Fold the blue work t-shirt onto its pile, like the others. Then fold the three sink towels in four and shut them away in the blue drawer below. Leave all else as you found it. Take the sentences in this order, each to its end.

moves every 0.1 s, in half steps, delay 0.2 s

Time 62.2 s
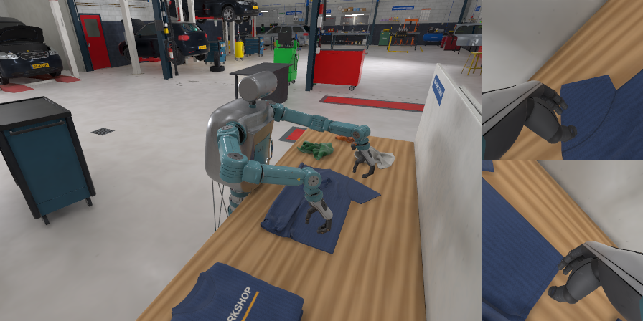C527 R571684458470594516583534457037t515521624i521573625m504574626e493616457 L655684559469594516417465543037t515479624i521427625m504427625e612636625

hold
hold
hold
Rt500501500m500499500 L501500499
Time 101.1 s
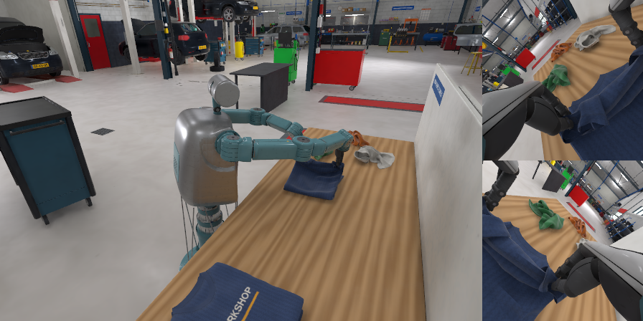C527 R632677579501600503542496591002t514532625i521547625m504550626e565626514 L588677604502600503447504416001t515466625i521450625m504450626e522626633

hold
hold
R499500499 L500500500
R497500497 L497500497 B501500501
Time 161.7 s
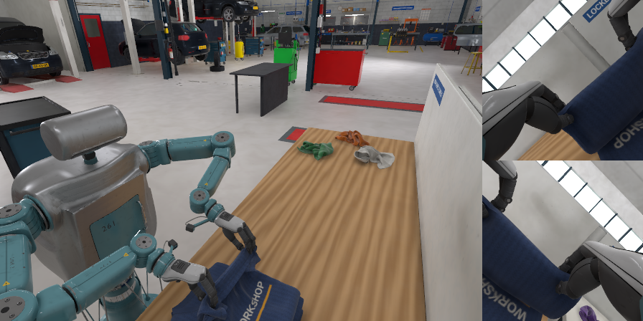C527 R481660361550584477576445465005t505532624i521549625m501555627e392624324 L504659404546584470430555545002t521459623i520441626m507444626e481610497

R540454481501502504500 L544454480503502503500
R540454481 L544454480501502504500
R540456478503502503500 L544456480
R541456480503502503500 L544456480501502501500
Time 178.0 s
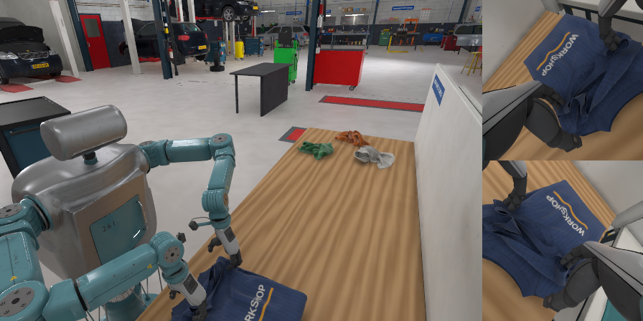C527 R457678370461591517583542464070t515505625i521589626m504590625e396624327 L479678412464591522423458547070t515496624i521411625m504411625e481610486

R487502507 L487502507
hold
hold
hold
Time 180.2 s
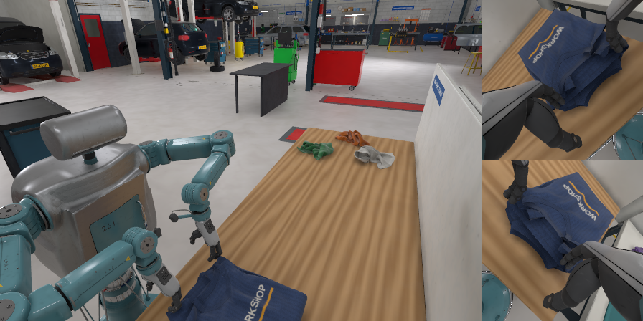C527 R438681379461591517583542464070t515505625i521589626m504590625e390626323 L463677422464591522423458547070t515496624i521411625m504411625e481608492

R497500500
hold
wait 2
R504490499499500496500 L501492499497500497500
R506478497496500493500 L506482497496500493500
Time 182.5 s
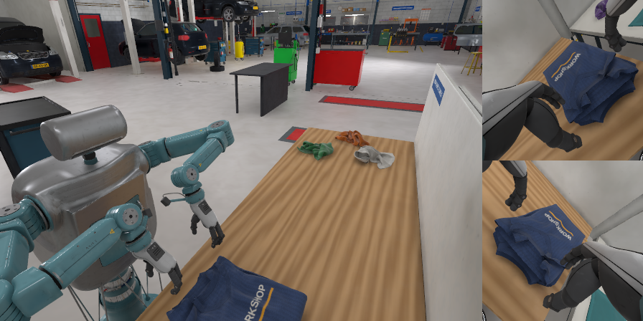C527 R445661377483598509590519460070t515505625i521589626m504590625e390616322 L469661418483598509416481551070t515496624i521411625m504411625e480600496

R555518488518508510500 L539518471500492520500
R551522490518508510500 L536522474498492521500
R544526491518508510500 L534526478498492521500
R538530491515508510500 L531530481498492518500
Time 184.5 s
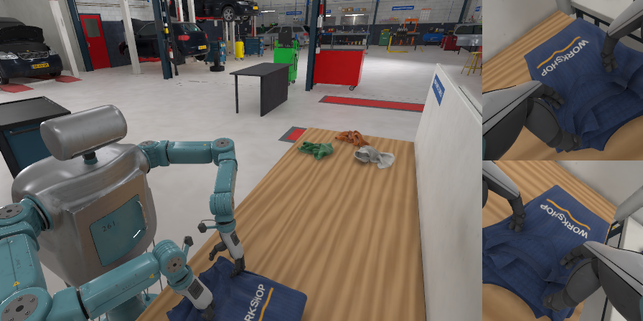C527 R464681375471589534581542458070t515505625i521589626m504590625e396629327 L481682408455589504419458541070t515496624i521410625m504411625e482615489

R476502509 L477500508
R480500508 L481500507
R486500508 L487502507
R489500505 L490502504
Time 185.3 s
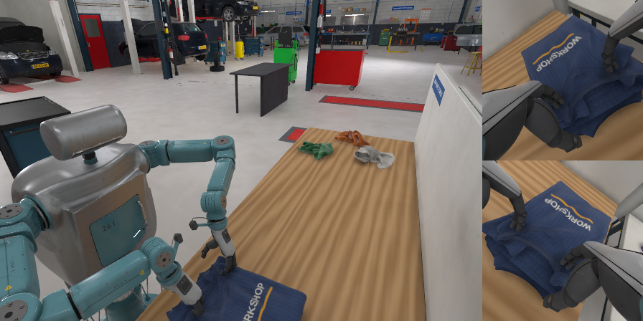C527 R457682378471589534581542458070t515505625i521589626m504590625e393629325 L475682410455589504420458542070t515496624i521410625m504411625e482614492

hold
R503504500501502499500 L500504500
R504508499 L500508500
R504510499 L501510499
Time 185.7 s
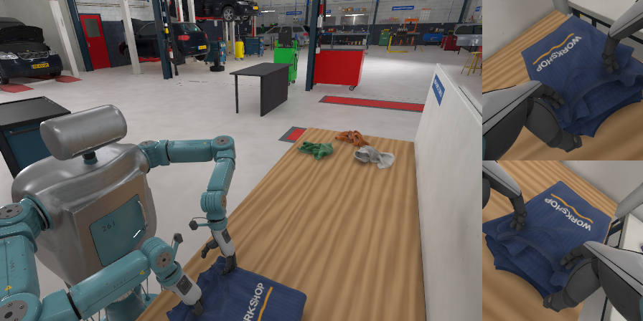C527 R457682378471589535580542458070t515505625i521589626m504590625e393630325 L475682410455589504420458542070t515496624i521411625m504411625e482614491

R503510500 L501508499
L500506500
R500504500
hold
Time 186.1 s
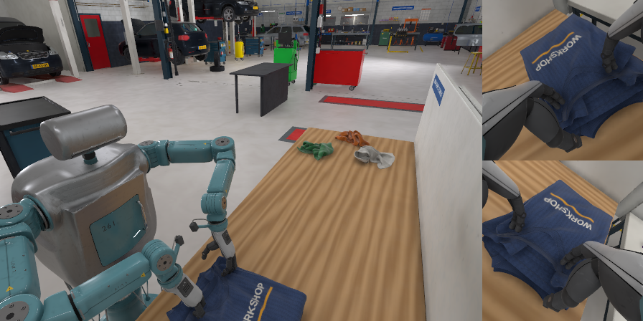C527 R458684378472589535580542458070t515505625i521589626m504589625e393630326 L476683410455589504420458542069t515496624i521411625m504412625e482615491

Lm500498500
Rm501500501
hold
R499500501 L497502500
R494500503 L494504503
R490502504m500501500 L489504505
R484502507 L484504507m500498501
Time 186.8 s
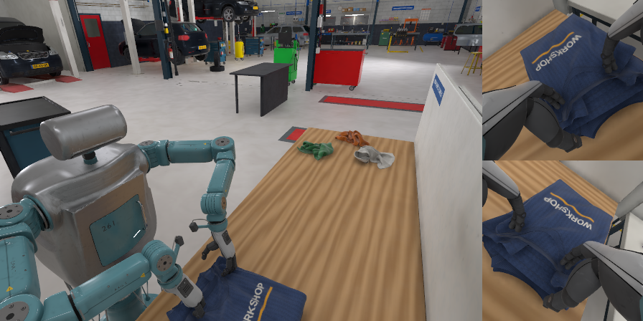C527 R457684378472589535580542458070t515505625i521589626m504589626e393631325 L475684410456590504419458542070t515496624i521411625m504411625e482615491

R483502508 L481504507
R483502508 L481506510
R483504508 L481506510503500503500
R484504510500498503500m499499500 L481506510
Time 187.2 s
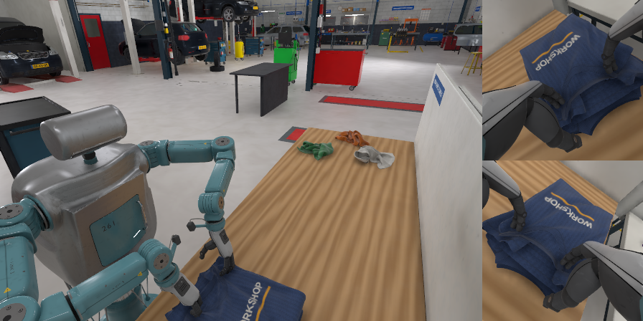C527 R455684379472589535581542458070t515505625i521589626m505590626e391631325 L473684411456590503419459542071t515496624i521410625m504409625e482615492

R487504507m499498500 L484506507m499501500
R489502505 L487506507
Lm499502500
Rm500498500 Li500502501
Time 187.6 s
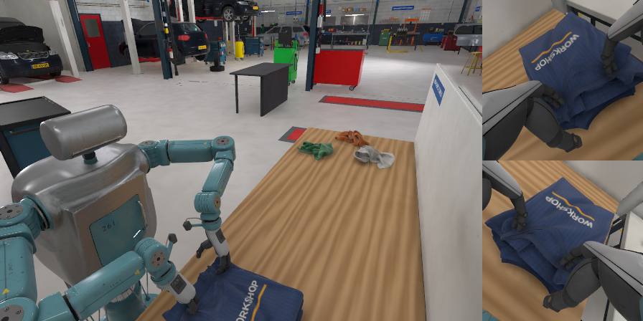C527 R452684380472590534581542458070t515505625i521589626m504591625e391631324 L470684412456590504419459542071t515496624i521410625m504409625e482615493

Lm500502501
Rm500497500
R499502501 Li500502500m500502501
hold
R499494501 L496498504501498504500
R499478501 L496482504m500501500
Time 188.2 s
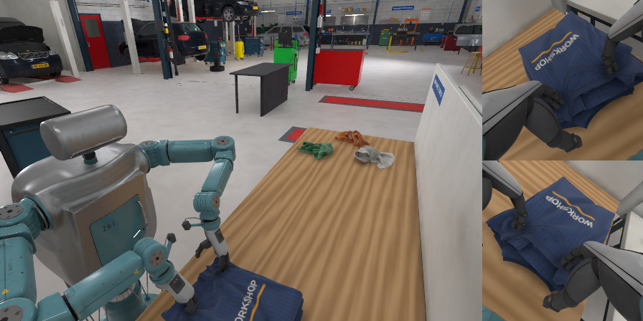C527 R451684381471589534581542458070t515505625i521589626m504589625e391631324 L470684413456590504419458542070t515496624i521411626m504411626e482615493

R499460501500500500500 L496464504501500501500
R497448500497500497500m499500500e504466496 L497448506500502497500e496466507
R496442499493498496500m500501500 L497444508502504493500i500499499m500499499
R493444496486494494500m500502500 L497446508503506486500
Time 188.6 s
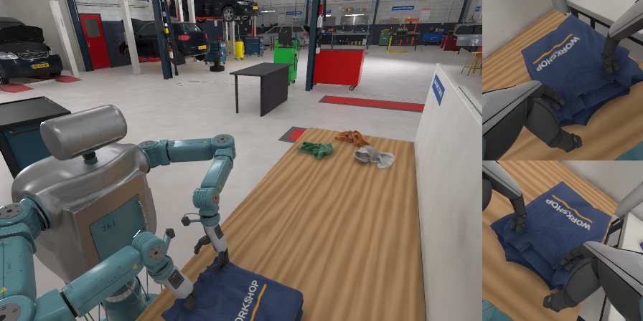C527 R451677381472590534581541458069t515505625i521589626m504588625e391627324 L469677414456589504419458542069t515496624i521412626m504412626e482612494

R490448493482490493500 L497450511503508480500i500499500m500499500
R487454490480490491500 L497452514502510479500
R485462487482490490500 L498460518503510480500
R485468484483492491500 L500468520503510480500
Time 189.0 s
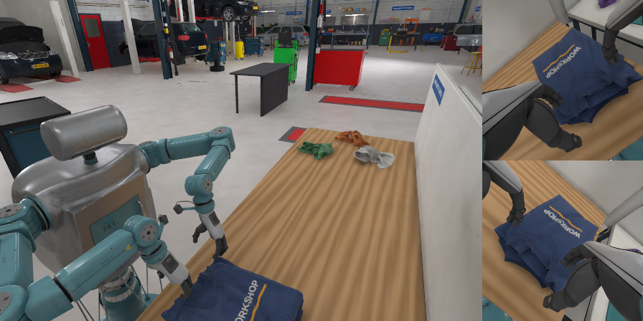C527 R449666379475595521585532459070t515505625i521589626m504589625e392620323 L469666416468594508417468546070t515496624i521411625m504411625e481604495

R488476484486492491500 L500476517502508484500
R489484486489494494500 L498484513502506490500
R492492491 L500492508502502493500
R497498497497498500500
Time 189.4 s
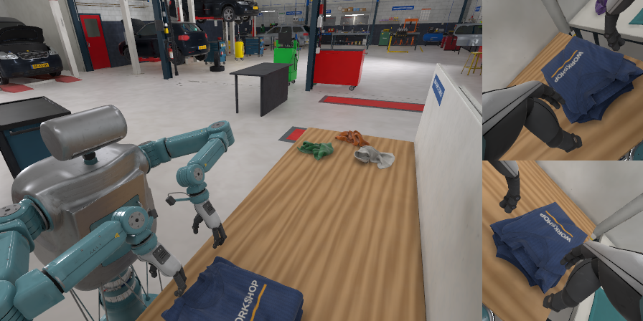C527 R446661375480598510589522461070t515505625i521589626m504589625e389616322 L469661420479597511417477550070t515496624i521411626m504411626e480600498

hold
hold
R500500500
hold
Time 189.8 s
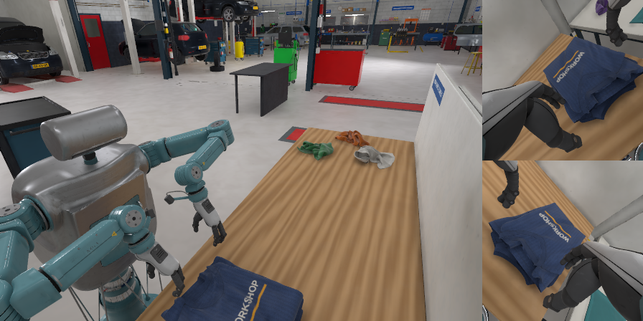C527 R446660375480598508590521461070t515505625i521589626m504589625e389616322 L469661420481598511416478550070t515496624i521411626m504411626e480600498

B499501499
B500505499
B500509500
B500513500
B500516500
B501520500
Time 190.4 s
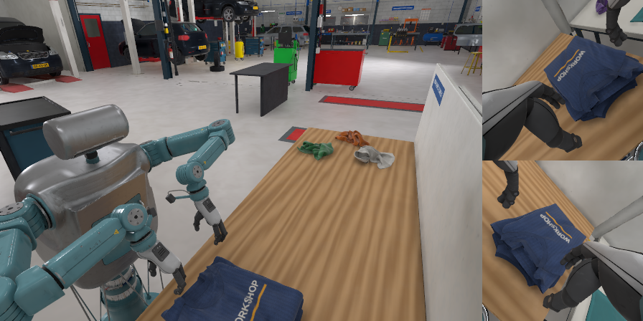C527 R447660378480598509590521461070t515505625i521589626m504589625e390616325 L471661423481597511416478550070t515496624i521411626m504411626e481600501

B501523501
B501527501
L501500501 B501530500
B501534500
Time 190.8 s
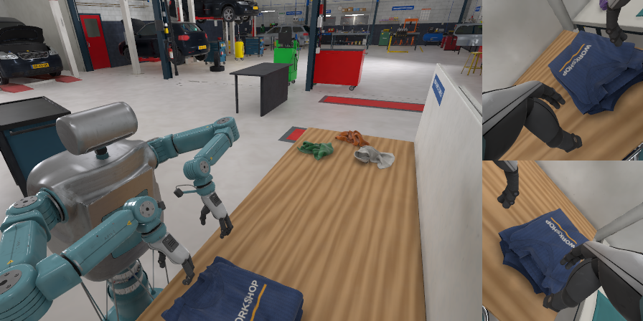C527 R452661387480598509590521461070t515505625i521589626m504589625e396616334 L476661432481597511416478550070t515496624i521411626m504411626e486600510

B501537500
B501540500
B501542500
B501545501
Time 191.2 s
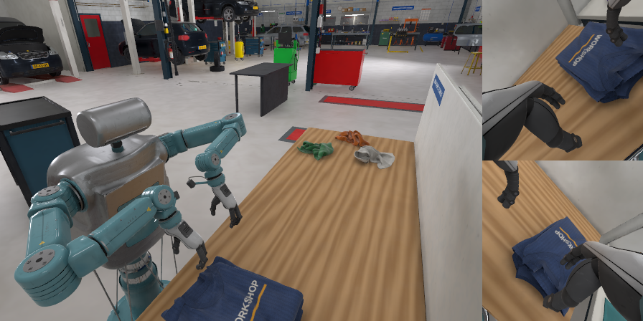C527 R461660401480598509590521461070t515505625i521589626m504589625e404616348 L484661447481597511416478550070t515496624i521411626m504411626e494600524

B501549501
B501552500
B501554500
B502556501
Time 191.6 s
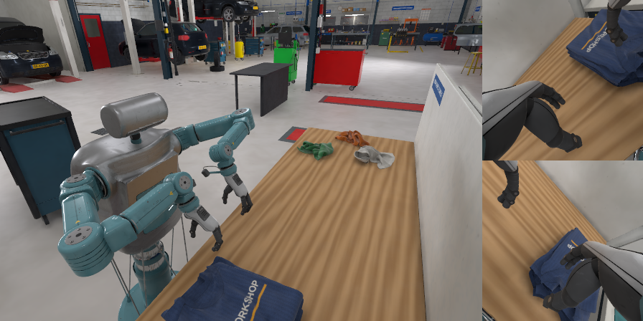C527 R471660420480598508590521461070t515505625i521589626m504589625e415616367 L495661466481597511416478550070t515496624i521411626m504411626e505600543

B502558501
B502561500
B501563500
B501565500
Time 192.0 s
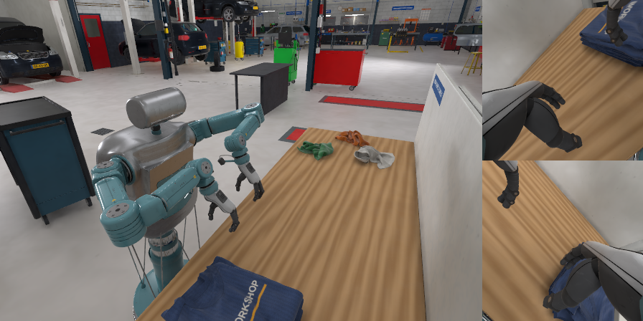C527 R484661443480598508590521461070t515505625i521589626m504589625e428616390 L508661489481597511416478550070t515496624i521411626m504411626e518600566

B502566501
B502568501
B502569501
B502570500
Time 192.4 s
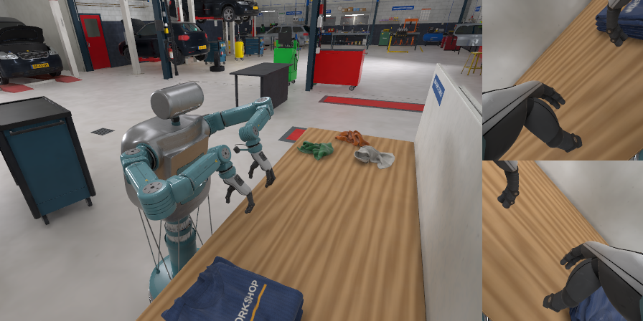C527 R499661469480598508590521462070t515505625i521589626m504589625e443616416 L522661515481597511416478550070t515496624i521411626m504411626e532600592

B502571500
B502572501
B502573501
B502574500
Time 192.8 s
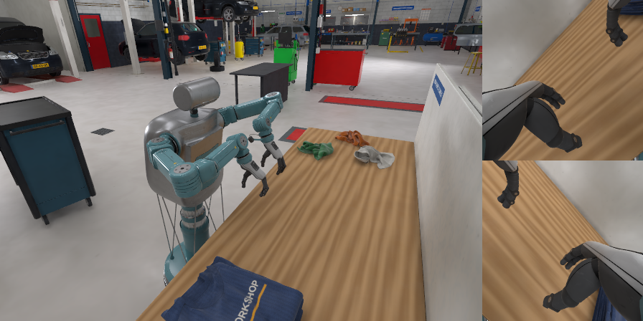C527 R515660497480598508590521462070t515505625i521589626m504589625e459616444 L538661543481598511416478550070t515496624i521411626m504411626e548600620

B502574500
B501574501
B501574501
B502573501
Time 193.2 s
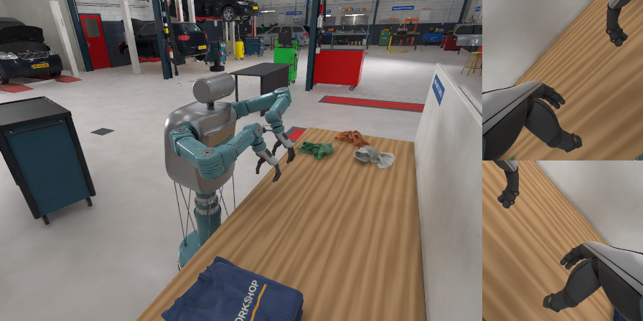C527 R531661527480598508590521462070t515505625i521589626m504589625e475616473 L554661572481597511416478549070t515496624i521411626m504411626e564600650

B502573500
B502573500
B502572501
B502571501
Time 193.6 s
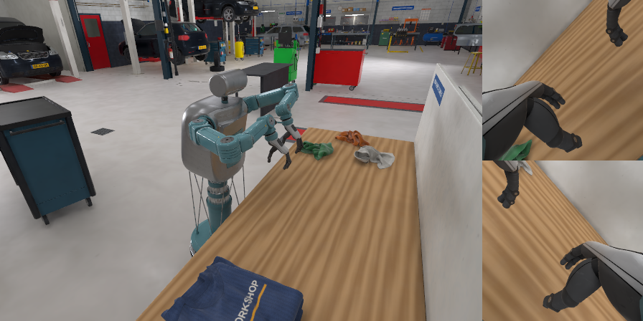C527 R547661556480598508590521462070t515505625i521589626m504589625e491616502 L570661601481597511416478549070t515496624i521411626m504411626e580600679

B502570501
B502568500
B502567500
B501565501
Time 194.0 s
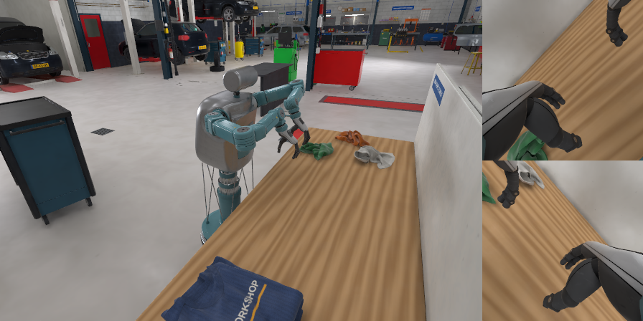C527 R563660584480598508590521462070t515505625i521589626m504589625e507616530 L586661629481597511416478549070t515496624i521411626m504411626e595600707

B501563501
B502561500
B502560500
B501558501
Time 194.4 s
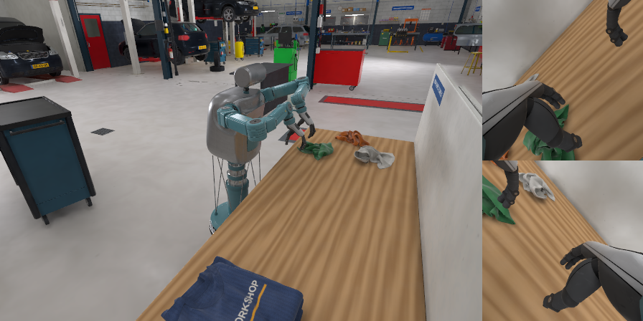C527 R577660609480598508590521462070t515505625i521589626m504589625e521616555 L599661655481598511416478549070t515496624i521411626m504411626e609600732

B501555501
B502552500
B502549500
B501547500
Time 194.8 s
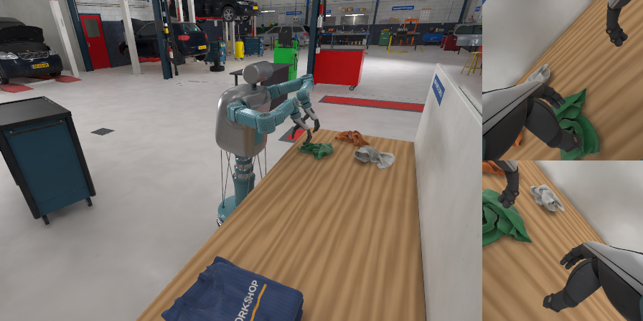C527 R589660631480598508590521462070t515505625i521589626m504589625e533616577 L612661677481598511416478549070t515496624i521411626m504411626e621600754

B501544500
B501541501
B501538501
B501535500
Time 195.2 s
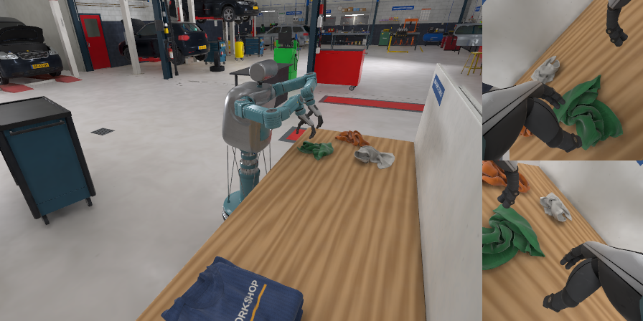C527 R599660649480598508590521462070t515505625i521589626m504589625e543616594 L621661695480598511416478549070t515496624i521411626m504411626e631600772

B501531500
B501528500
B500525500
B500521500
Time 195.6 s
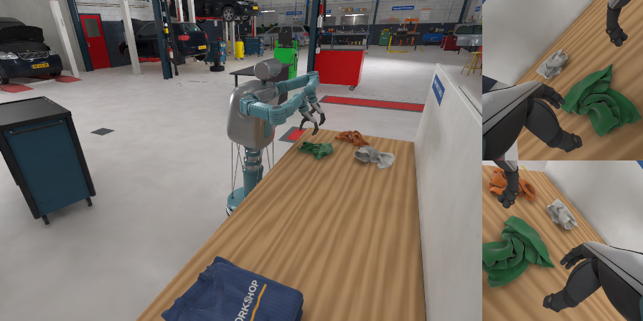C527 R606660661480598508590521463070t515505625i521589626m504589625e550616607 L628661707480598511416478549070t515496624i521411626m504411626e638600785

B500517500
B501514500
B501511500
B500507500
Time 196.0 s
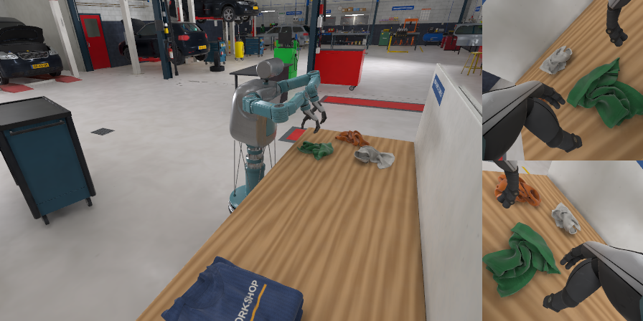C527 R609660668480598508590521463070t515505625i521589626m504589625e554616614 L632661714481598511416478549070t515496624i521411626m504411626e641600792

hold
hold
hold
hold
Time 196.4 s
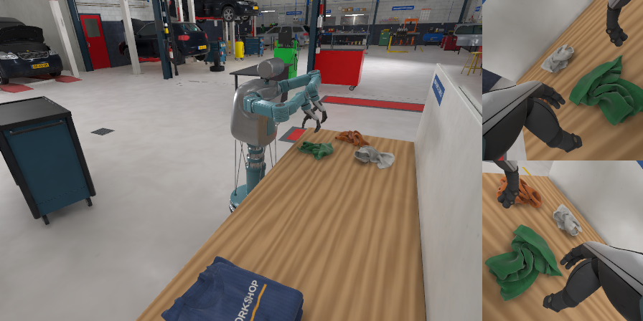C527 R610660670480598508590521463070t515505625i521589626m504589625e554616616 L633661716481598511416478549070t515496624i521411626m504411626e642600793

hold
hold
R504506490499500499500m500499500 L504504496499500496500t500498500m500501500
R509514480499502496500t500506500i500494500m500493500 L510510493496500493500t500493500i500505500m500507500
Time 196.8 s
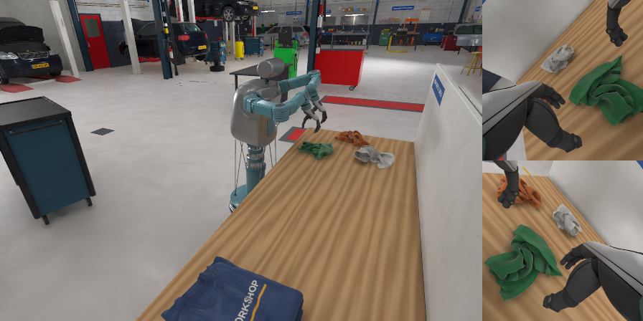C527 R610660670480598508590521463070t515505625i521589626m504589625e554616616 L633661716481598511416478549070t515496624i521411626m504411626e642600793

R513522471497504494500t500511500i500489500m500488500 L514518489495498489500t500487500i500511500m500512500
R515528463497504491500t500511500i500489500m500488500 L517522486492498486500t500488500i500511500m500512500
R516532462496504490500t500511500i500489500m500488500 L517526486489498483500t500489500i500511500m500512500
R516534462496504490500t500510500m500495500 L517530486490498481500t500491500m500506500
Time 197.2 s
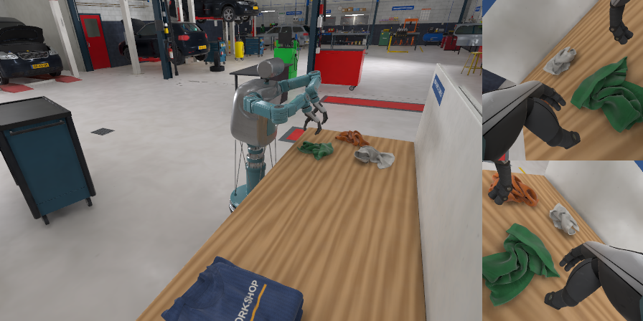C527 R613665664484599507590517460052t516513625i521580626m504579625e551618614 L636664713488599507414486549050t515485624i521420626m504421626e643601792

R516534465494504491500i500495500m500495500 L517532486492498483500t500498500i500506500m500506500
R515536466494504491500t499503500i500496500m500497500 L517534486492498483500t500498500i500505500
R515538472496504490500t500501500m500498500 L516536488492498483500t500499499i500503499m500502499
R513540473496504490500t501512497i500490498m500495499 L516538490490498481500t501488498i500509498m500505499
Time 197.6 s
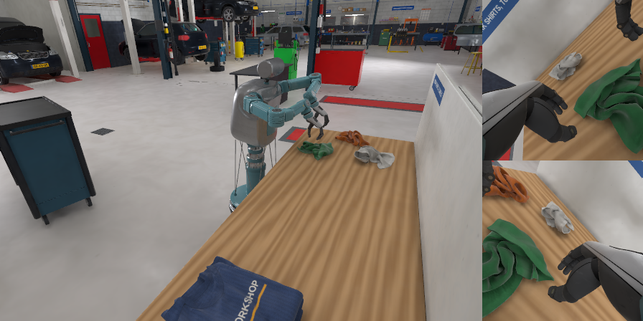C527 R617672656491600504590510457035t515522625i521573626m504572625e547623612 L640671710501600500412501548036t515479624i521428626m504429626e644606790

R513540476496504490500t500505499i500497499m500499500 L516538490489498483500t500501500i500501500m500501500e502526484
R513542479496504490500t500499500i500501500 L513540490490498484500t500494499i500505499m500503499
R512542480496502493500 L512542489492500486500t499504501i500496501m500498500
R510544482497502494500 L513544490492500486500
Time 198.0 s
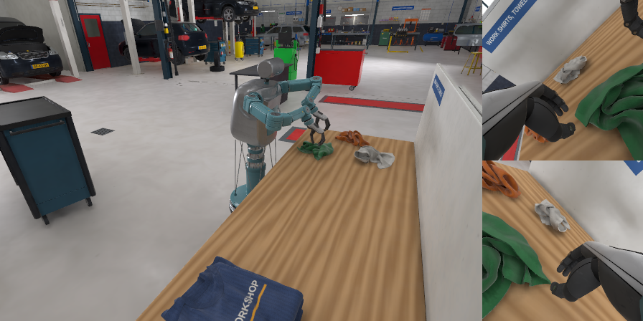C527 R620681651498600501589502455026t516528623i521568625m504570625e545628611 L644679708513599493412515546028t515475624i521432625m504432625e644612786

R510546485e497516500 L514546492493498487500
R509548486 L514548492495498489500
R509544489499500499500 L511548492496500490500e499534484
R506540492 L509546494494500491500e497528486
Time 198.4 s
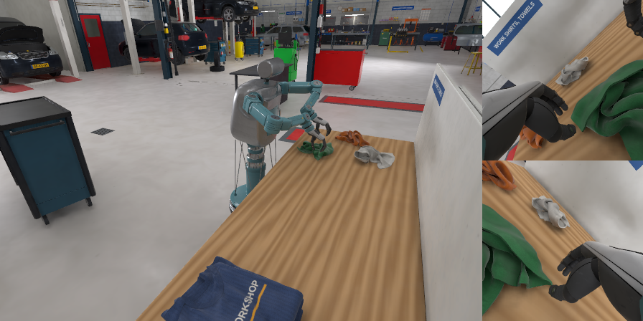C527 R622691648501600500589499454032t515523624i521570625m504570625e544632612 L647689706522597488414525544032t515477624i521430625m504430625e645621783

R503532494 L504538496496500493500e497524489
R504524496 L506526497
R503514500 L504514499
hold
